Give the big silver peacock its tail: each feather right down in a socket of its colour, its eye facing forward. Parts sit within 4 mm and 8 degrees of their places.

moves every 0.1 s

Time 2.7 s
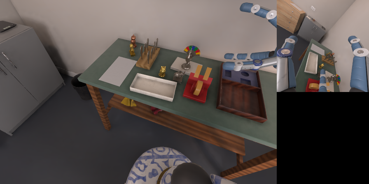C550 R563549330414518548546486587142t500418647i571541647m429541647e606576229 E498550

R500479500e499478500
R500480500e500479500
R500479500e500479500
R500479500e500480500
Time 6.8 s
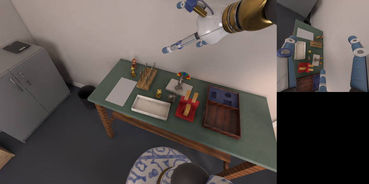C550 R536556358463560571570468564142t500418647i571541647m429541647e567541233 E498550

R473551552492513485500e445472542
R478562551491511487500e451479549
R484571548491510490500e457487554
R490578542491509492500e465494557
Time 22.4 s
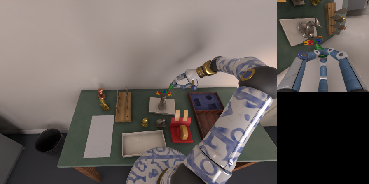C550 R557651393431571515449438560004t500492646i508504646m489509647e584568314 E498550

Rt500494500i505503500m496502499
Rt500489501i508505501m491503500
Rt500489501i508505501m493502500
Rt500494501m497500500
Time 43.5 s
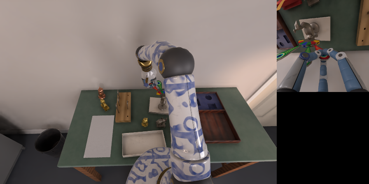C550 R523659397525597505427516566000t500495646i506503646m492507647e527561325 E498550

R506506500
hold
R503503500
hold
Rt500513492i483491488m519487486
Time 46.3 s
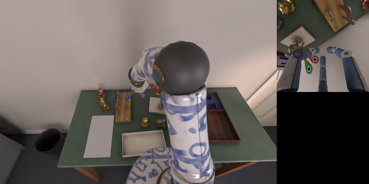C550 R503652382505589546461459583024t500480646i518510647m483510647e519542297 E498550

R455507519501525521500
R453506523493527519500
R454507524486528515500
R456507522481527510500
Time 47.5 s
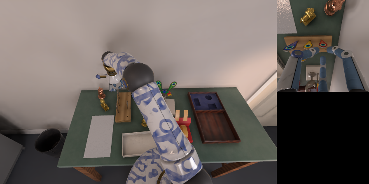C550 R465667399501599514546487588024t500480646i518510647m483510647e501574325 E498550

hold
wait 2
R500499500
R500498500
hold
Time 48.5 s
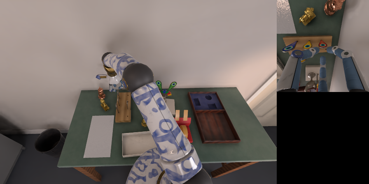C550 R465669400501599514546487588024t500480646i518510647m483510647e501575325 E498550

R501524504
R500525504
R501522503
R501517503t500502501i497498500m502498500
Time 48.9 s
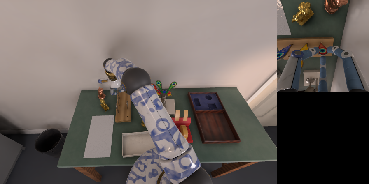C550 R466679401502599514546487588024t500480646i518510647m483510647e499581328 E498550

R501511502t500504501i495497500m504497500
R500506500t500504500
R500502500t500506500i495497500m504498500
Rt500506500i495497500m505498500
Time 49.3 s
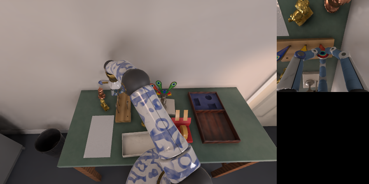C550 R466681402502599514546487588014t500485647i513508647m487508647e499584329 E498550

Rt500505500i495497500m504498500
Rt500506500i494497500m505497500
Rt500506500i494497500m501499500
R500499500t500501500i497499499m502499499
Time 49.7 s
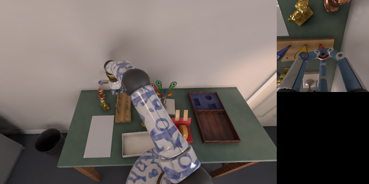C550 R466681402502599514546486588004t500492648i508504648m489507648e499583329 E498550

R500494500t500507496i489494493m512493493
R500487500t500513491i482490486m521487486
R500481499t500518488i477488482m526485481
R499478499
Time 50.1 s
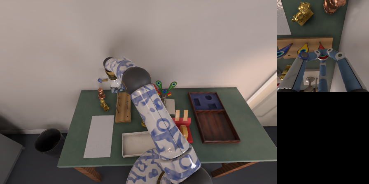C550 R466675402502599514546486588000t500493646i506502646m491506647e500581328 E498550

R499478500t500518489i477488482
R500481500
R500489500
R500496500
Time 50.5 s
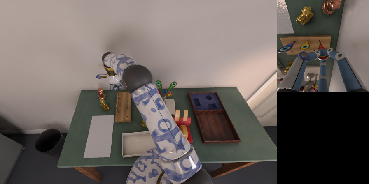C550 R465669402502599514546486588000t500493646i506502646m491506647e500577326 E498550

hold
hold
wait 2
R501487499502499502500
R503473497503497503500
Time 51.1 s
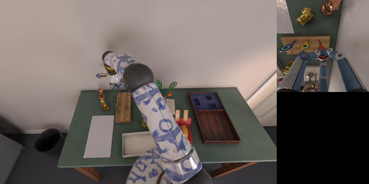C550 R466665401500599516545486588000t500493646i506502646m491506647e501575325 E498550

R507459494505495504500
R510453493506493506500
R520453491507490507500
R530458490507488507500
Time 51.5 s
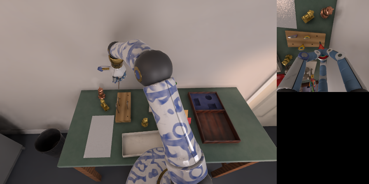C550 R472646398489596525536480591000t500493646i506502646m491506647e511558317 E498550

R541470488507485507500
R548482487507484507500
R553493486506484506500
R554499487506483505500
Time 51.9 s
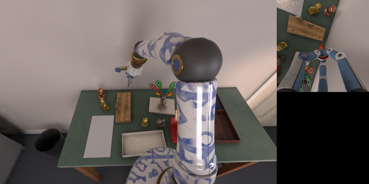C550 R490639393475592530518474595000t500493646i506502646m491506647e531545307 E498550

R554502487507483505500
R554503487507484505500
R555503488506484504500
R555503488506484504500e547503490
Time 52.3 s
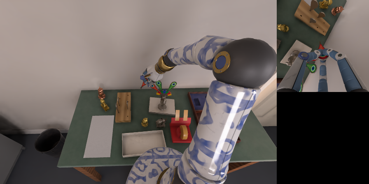C550 R512640388461587532497464593000t500493646i506502646m491506647e550542301 E498550

R555503488507484504500
R556503488507484504500
R555504488506483505500
R555505488506483505500
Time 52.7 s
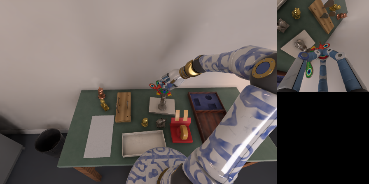C550 R539642382446580528476453585000t500493646i506502646m491506646e570546297 E498550

R555505488506484504500
R554505488506484504500
R553505489507484505500
R552506493507485506500
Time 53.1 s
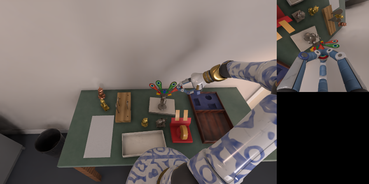C550 R559643377436574523462444574000t500493646i506502646m491506647e586555294 E498550

R546509506507486507500
R537512521506486508500
R520515532504490507500
R504516535502494505500
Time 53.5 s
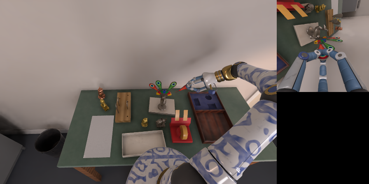C550 R574648384425564515456434561000t500493646i506502646m491506647e598575304 E498550

R493515526501497503500
R489514515501499501500
R492508507
hold
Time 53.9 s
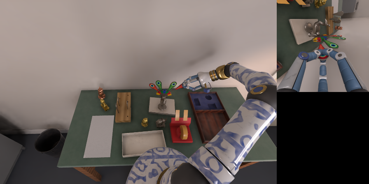C550 R572654391422562513455432558000t500493646i506502646m491506647e598584311 E498550

hold
R499499500
hold
R498502498500501501500
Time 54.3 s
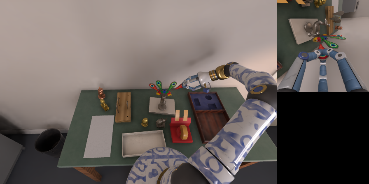C550 R571653391423562514456432558000t500493646i506502646m491506647e598583311 E498550

R496505496499501501500
R496505497
R497504501
R498503502
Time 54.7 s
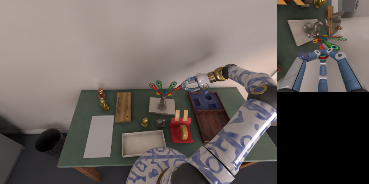C550 R570656391422561514457432559000t500493646i506502646m491506647e598584311 E498550

R498502502
R497502502
R497503502
R497503501
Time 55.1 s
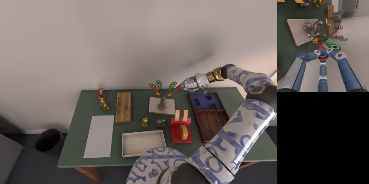C550 R569656392422561514457432559000t500493645i506502646m491506646e598584312 E498550

R496504500
hold
Rm523485483
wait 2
R498500500
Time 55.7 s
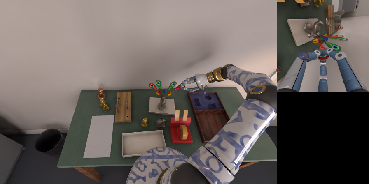C550 R569657392422561514457432559000t500494645i506502646m491506646e598584312 E498550

R500498500
R502497498500501500500
R503497497
R502498497500501499500
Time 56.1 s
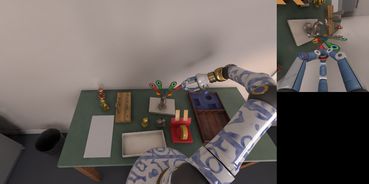C550 R570656391422561514457432560000t500493646i506502646m491506646e599583311 E498550

R500500500
hold
hold
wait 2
R499501500
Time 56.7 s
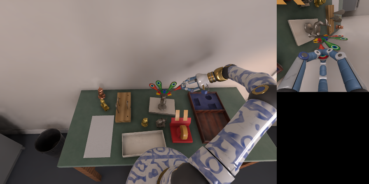C550 R570656391423562515457432560000t500493646i506502646m491506646e598583310 E498550

R498502501499499500500
R498502502
R498502502
R497502501
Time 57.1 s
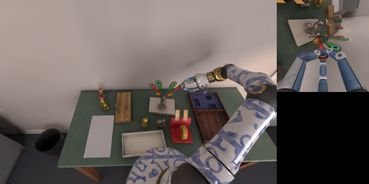C550 R569657391423562513456433560000t500493646i506502646m491506646e598584312 E498550

R497503500
R497502500
hold
hold
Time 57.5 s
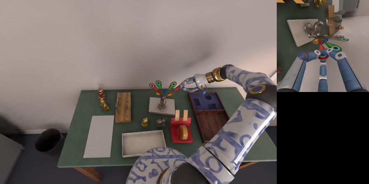C550 R568657392423562514456433560000t500493645i506502646m491506646e598584312 E498550

hold
R497503500
R494506501501501501500
R492507501
R492507501
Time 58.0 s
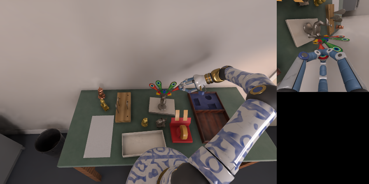C550 R567659392423562515458432560000t500494645i506502646m491506646e598584312 E498550

R491507501
R492507501
R494505501501500500500
Ri477488483
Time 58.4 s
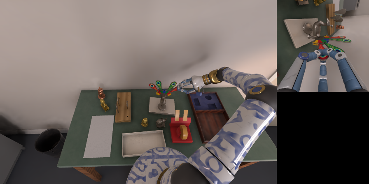C550 R565661392423561515458432559000t500494645i506502646m491506646e598585312 E498550

hold
hold
R498501501t500509495i488494492m513492492
R499499500t500501500i499500500m501500500
R499499500t500499500i501500500m499500500
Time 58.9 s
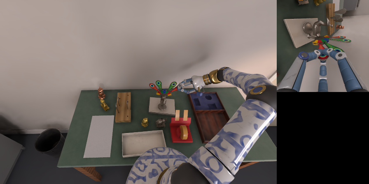C550 R565660392423561515458432559002t500493646i507503646m490507647e598584312 E498550

Rt500498500i501501500m499500500
Rt500498499i501501499m499500499
Rt500498499i502501499m499501499
Rt500491500i509506500m493504499
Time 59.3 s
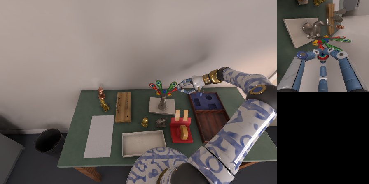C550 R565660392423561515458432559006t500490645i509504645m488508646e598584312 E498550

Rt500488501i511508501m492504500
Rt500492501i508506501m494503500
Ri503503501m499500501
R501499500
